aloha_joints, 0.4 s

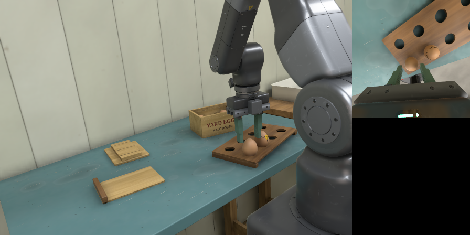R joints 13 34 114 0 33 3, 385 -143 77, 0 0 -100, -28 -96 0, 48. Torso joints 515. Base. Camera -143 460 405, 79 -53 -30, -59 -80 -11
[0.229, 0.589, 1.985, -0.003, 0.568, 0.061, 0.44, 0.515, 0.000, 0.000, 0.000]

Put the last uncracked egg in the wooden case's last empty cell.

[0.229, 0.634, 1.994, -0.003, 0.513, 0.061, 0.44, 0.515, 0.000, 0.000, 0.000]
